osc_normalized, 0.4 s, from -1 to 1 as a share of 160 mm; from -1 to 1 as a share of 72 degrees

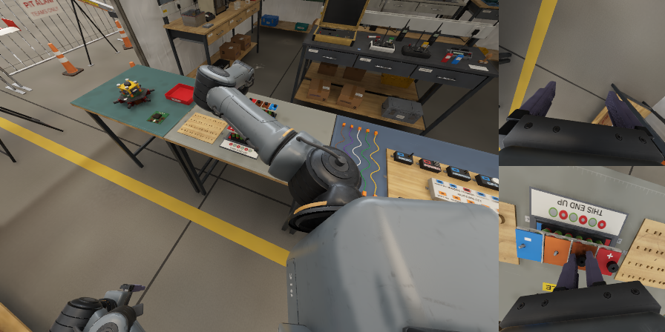R 268 -749 101, 0 0 -100, 100 9 0, 18. L 534 30 20, 0 0 -100, 0 100 0, 94. Base. Head -85 55. Camera 166 -72 716, 5 -57 -82, -100 -8 0

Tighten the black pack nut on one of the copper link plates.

[0.002, 0.000, -0.001, 0.000, 0.000, -0.616, 0.99, 0.000, 0.000, 0.000, 0.000, 0.000, 0.000, -1.00, 0.000, 0.000, 0.000, 0.000, 0.000]
